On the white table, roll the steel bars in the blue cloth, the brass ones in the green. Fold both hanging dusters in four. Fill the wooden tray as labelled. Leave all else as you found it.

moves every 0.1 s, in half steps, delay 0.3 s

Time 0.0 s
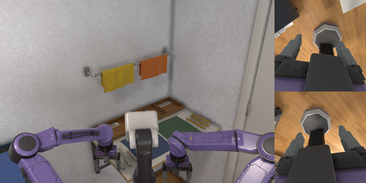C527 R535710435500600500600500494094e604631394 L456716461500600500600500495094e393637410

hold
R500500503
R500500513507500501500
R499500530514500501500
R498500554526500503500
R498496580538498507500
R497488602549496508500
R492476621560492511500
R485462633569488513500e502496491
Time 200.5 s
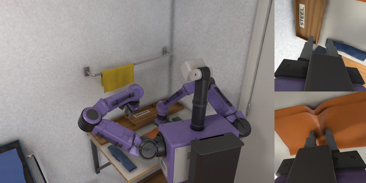C527 R533751574500600501582500557025e587641541 L478696554476590535552543426036e440647468

R503506500500500500497
hold
R500506500500500500497
hold
R500506500498500499497
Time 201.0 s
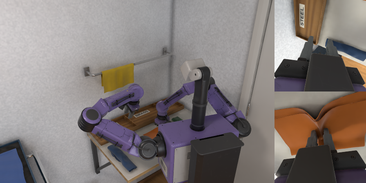C527 R533751575500600501582500557020e587641541 L478697554476590535552543426036e440647468

hold
R501506498500500500497
hold
R501506498500500500497
hold
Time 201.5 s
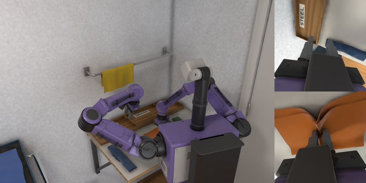C527 R533751575500600500582500557013e587641541 L478697554476590535552543426036e440647468

R500506500500500500497
hold
hold
hold
hold
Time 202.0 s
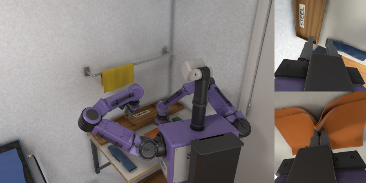C527 R533751575500600501582500557007e587641541 L478696554476590535552543426036e440647468

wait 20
R501498498
R501492498
R500484500
R500476500500498500495
R500470500
R501466498
R500462500
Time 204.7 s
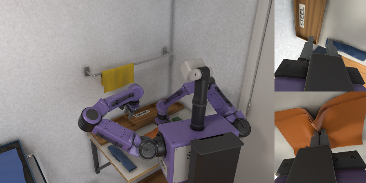C527 R533749575500600501582500557002e588640540 L478697554476591535552542426036e440647468

R500458500497500500500
R498452499498500503500
R498446499496500505500
R498442499496500505500
R498438499496500505500
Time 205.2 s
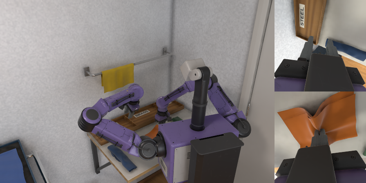C527 R533741574500600500582500558002e591636539 L478697554476591535552542426036e440647468

R497438498495500506500
R497438498
R497442498496500505500
R498444499496500505500
R498448499
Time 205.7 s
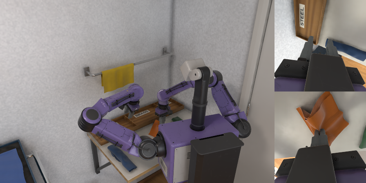C527 R533729574495600497582505558002e597631537 L478697554476591535552542426036e440647468

R498454499498500503500
R498468499
hold
hold
hold
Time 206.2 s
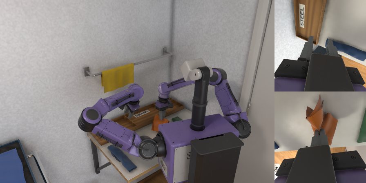C527 R532718574493600496581508557002e600628535 L478697554476591535552543426036e440647468

hold
hold
hold
hold
hold
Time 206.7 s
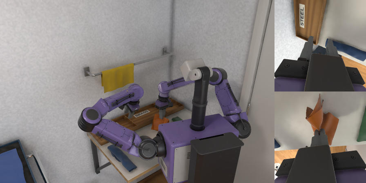C527 R532718574493600496581508557002e600628535 L478697554476591535552542426036e440647468

hold
hold
hold
hold
hold
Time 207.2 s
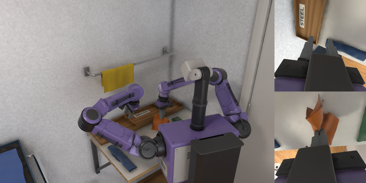C527 R532718574493600496581508557002e600628535 L478697554476591535552542426036e440647468

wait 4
R480500490
R462500478e474508497
R445500470501500498500e462510493
R443500468502500497500
R451500472
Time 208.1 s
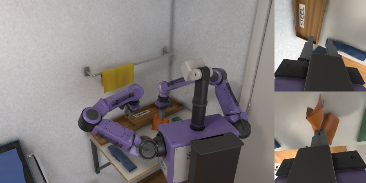C527 R529718572493600496582508557002e599628535 L478697554476591535552543426036e440647468

R457500474502500497500
R464504477
R469512478
R472522481
R478528483e484516508
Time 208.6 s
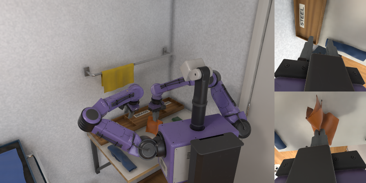C527 R519718566496600497582505557002e591630532 L478697554476591535552543426036e440647468

R489532491499500502500e497518520
R500532500498500503500e511516529
R517530514496500505500
R530530521495500506500
R537528524497500508500
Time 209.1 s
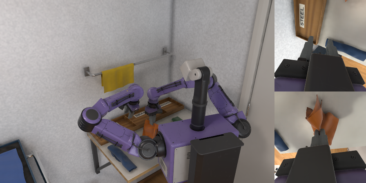C527 R516724564495600496582506557002e588634534 L478697554476591535552543426036e440647468

R540528526497500508500
R543524529495500506500
R545524530495500506500
R548522533495500506500
R550524534495500506500
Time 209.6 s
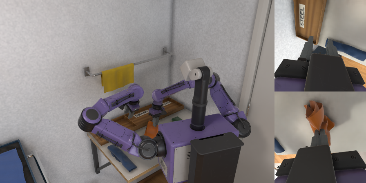C527 R523729568490599494581511557002e594635540 L478697554476591535552542426036e439647468

R550522534495500506500
R551524535495500506500
R550526534495500506500
R550528534495500506500
R548530533495500506500
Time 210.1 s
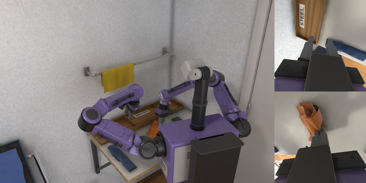C527 R534735576485598490580518557002e603637545 L478697554476591535552542426036e439647468

R545528530495500506500
R542526531497502508500
R541526529497502508500
R539526528497500508500
R539524528496500505500
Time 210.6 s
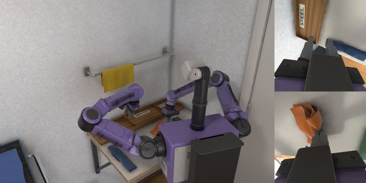C527 R542740582481597487580523556002e611641551 L478697554476591535552542426036e439647468

R537522524496500505500
R533518523496500505500
R531516519
R528514519498500503500
R525512517
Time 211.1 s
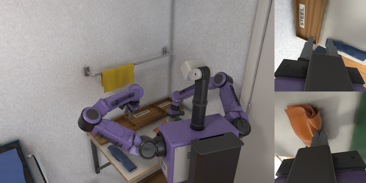C527 R550745588477596484579528555002e618645554 L478697554476591535552542426036e439647468

R523512516498500503500
R522510514
R520508513
hold
hold
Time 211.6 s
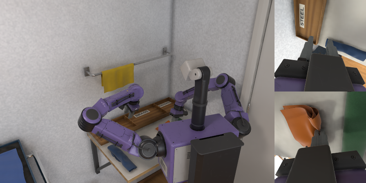C527 R555748591475595483578530555002e622648556 L478697554476591535552542426036e439647468

R502500501
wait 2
R500500500499500502517
hold
R500498500
hold
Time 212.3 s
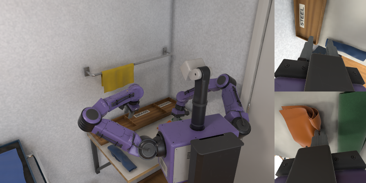C527 R557748593475595482578531555008e623649557 L478697554476591535552543426036e439647468

hold
R502498501
R505498504
R511496509501500498500
R517494511502500497500
R519488512506500492500
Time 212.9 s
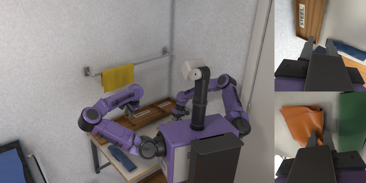C527 R557748593474595482578531554019e624649557 L478697554476591535552543426036e439647468

R519480512509500489500
R514468511511500483500
R512460507513500480500
R505456504514500478500
R501458498513500480500
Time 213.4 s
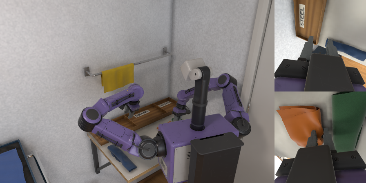C527 R561745595480597486579525556019e623646555 L478697554476591535552542426036e439647468

R497462498512500481500
R495468496511500483500
R495480496
hold
R498498499501500498500
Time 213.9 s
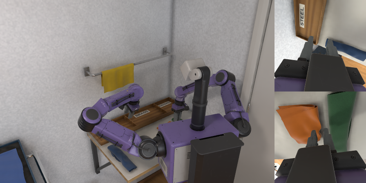C527 R561737595492600494582510557019e616637549 L478697554476591535552543426036e439647468

hold
hold
hold
B498500504
B493500517
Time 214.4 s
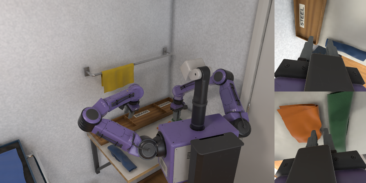C527 R561735595496600497582505557019e614636547 L478697554476591535552542426036e439647468

B485500535
R498498496 L499498494 B477499554
L497498490 B471498568
R495496493 L497498490 B469498576
B469498575
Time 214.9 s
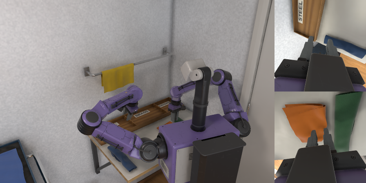C527 R552736590496600496577505563019e609636546 L473697543473591533557542430036e441647454

B472498569
L502500504 B476498557
R503500502 B483499540
B491499519
R503502505 L501500506
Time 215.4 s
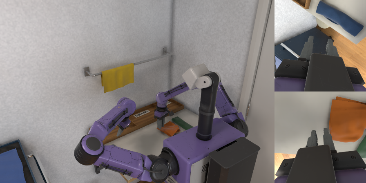C527 R525735567497600496560505580019e592636540 L461697502466590526573543446036e450647412

L501502511
hold
L502500501
hold
R501498498
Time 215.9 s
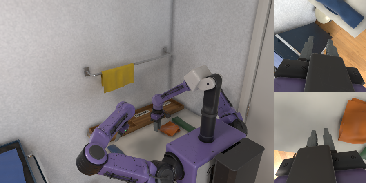C527 R524736566497600496558505581019e591636539 L460697500466591525574542447036e453647406

hold
hold
R498480503507492501516 L505484514503504502500 B500500500
R495460506513486503500 L507468526507506508500
R493442509520478503500 L509454540510508510500
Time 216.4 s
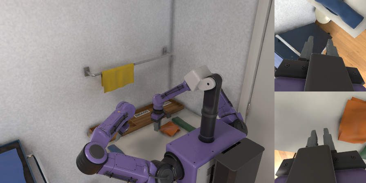C527 R524735566497600496558505581019e591636539 L460697500466591525574542447036e453647406

R491438511522476504500 L509452543511510511500
R489436514523476503500 L509452547511510511500
R488434516523476503500 L507452549511510511500
R485432519525476504500 L506450551511510511500
R485432519525474504500 L506450553513512510500
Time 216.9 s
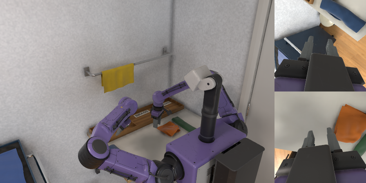C527 R523724568494599509545494589035e593630534 L462688508461586533567551446036e455643410

R484430520526472505500 L506448553514512511500e506488528
R481428521528472504500 L507448556513512513500
R479426524528472504500e520482480 L503448558514512514500
R476424524528470504500 L501448560514514514500
R476424527529470505500 L502448562514514514500
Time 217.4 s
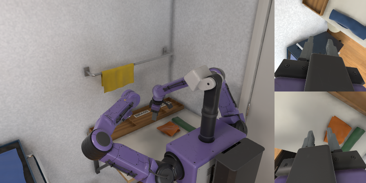C527 R520711572489596524530480593035e597624528 L463678517458580542559560446036e457638416

R475420529529468505500 L501446564514514514500
R472420529531468506500 L501448567514514514500
R471418531531468506500 L497448569516514515500
R468418531532468505500 L497448572516514515500
R467416532533468506500 L495450575518514516500e504500541
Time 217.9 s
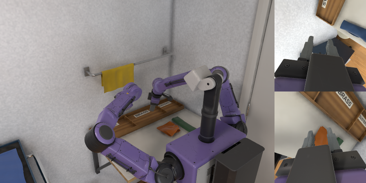C527 R514693578477588541508460591035e601621525 L463667532455571554547571447036e459636423

R464414533536468506500 L494448576518512516500e504502541
R463412537539470505500 L491448577520510516500
R462410539543476506500e500494490 L488450577522506517500
R462412542545482507500 L487452579523504516500
R459416542545488507500 L485456577523502516500
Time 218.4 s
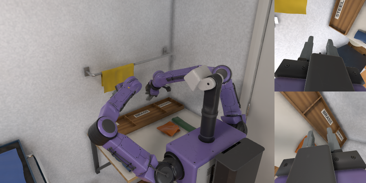C527 R507676585463575555490438578035e603620523 L462656547453558566534581453036e461635431

R458420543545490507500 L484458576523502516500
R458424543542490508500 L482462572523500516500e513506545
R459428542541490506500 L481464569522500514500e513508545
R461432540538490507500 L482468565520500513500e511510544
R462438539536490506500 L482470562519500512500e514510541
